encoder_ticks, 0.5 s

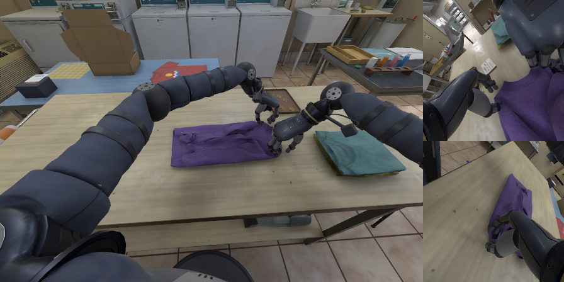R joints 84 34 -83 82 113 -79 -68, 531 -104 878, 4 -9 -100, -39 92 -10, 27, tips 15 26 124, 24 68 126, 7 68 126, -10 40 66, -22 40 59. L joints 86 11 -88 53 106 -54 -32, 670 -29 886, 1 -3 -100, -39 92 -4, 29, tips 15 -25 124, 23 -69 125, 6 -69 125, -9 -40 66, -21 -39 60. Torso joints 603. Base. Head 18 48. Camera 124 25 1313, 64 21 -74, 31 -95 0
2998,2432,1098,2977,3333,1146,1279,27,15,26,124,24,68,126,7,68,126,-10,40,66,-22,40,59,3032,2179,1045,2654,3255,1430,1688,29,15,-25,124,23,-69,125,6,-69,125,-9,-40,66,-21,-39,60,603,0,0,2048,2254,2594

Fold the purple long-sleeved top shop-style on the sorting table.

2995,2430,1094,2973,3329,1146,1277,29,15,26,124,24,69,126,7,70,127,-10,40,66,-21,40,59,3027,2174,1047,2643,3254,1432,1680,29,15,-25,124,24,-68,125,6,-69,125,-9,-40,65,-22,-39,59,603,0,0,2048,2253,2594
